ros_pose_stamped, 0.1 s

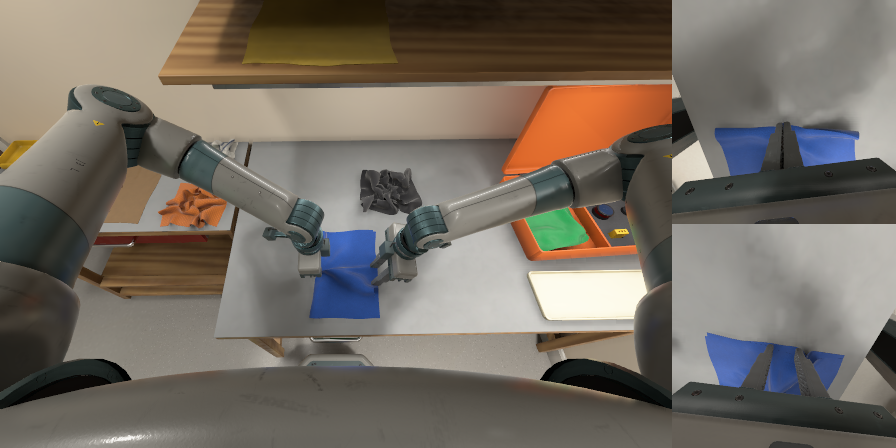R 409 -110 819, 1 28 -96, -100 1 -1, 39. L 418 52 814, 0 -5 -100, 100 2 0, 2. Base. Head 0 58. Camera 124 -1 1536, 53 0 -85, 0 -100 0
right_pose: {position: {x: 0.4088, y: -0.1101, z: 0.8188}, orientation: {x: -0.698, y: 0.702, z: 0.096, w: 0.102}}
right_gripper: {position: 0.0395}
left_pose: {position: {x: 0.4176, y: 0.0516, z: 0.8135}, orientation: {x: 0.699, y: 0.715, z: -0.018, w: 0.017}}
left_gripper: {position: 0.0017}
base: {forward: 0.0000, left: 0.0000, turn_left: 0.000}
head: {pan: 0.000, tilt: 1.014}

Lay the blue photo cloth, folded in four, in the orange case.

right_pose: {position: {x: 0.4088, y: -0.1107, z: 0.8150}, orientation: {x: -0.699, y: 0.701, z: 0.097, w: 0.101}}
left_pose: {position: {x: 0.4175, y: 0.0521, z: 0.8118}, orientation: {x: 0.699, y: 0.715, z: -0.018, w: 0.016}}
left_gripper: {position: 0.0009}
base: {forward: 0.0000, left: 0.0001, turn_left: 0.000}
head: {pan: -0.003, tilt: 1.013}
